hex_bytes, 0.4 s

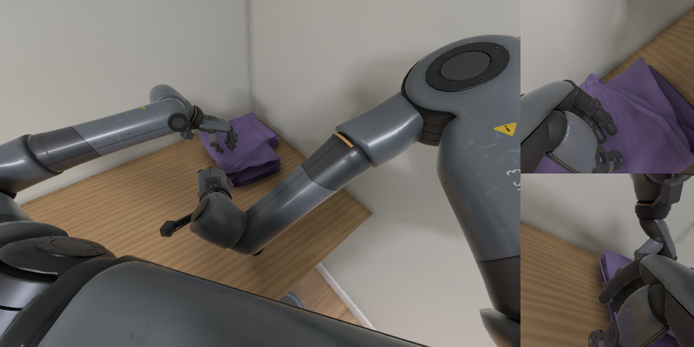R -145 425 266, -19 94 28, -20 -32 93, 34, tips 17 21 124, 26 72 125, 6 72 125, -15 73 121. L -119 419 438, 6 100 -2, -84 4 -55, 18, tips 16 -29 123, 25 -64 125, 6 -64 125, -14 -64 121. Base. Head 14 52. Camera 518, 0 79 61, 100 0 0

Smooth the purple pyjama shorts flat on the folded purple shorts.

800800800800800800A4B8008008008008008008008008008008008009B97EB8F1800800800CED800800800800800800800800800800800800800800800800800
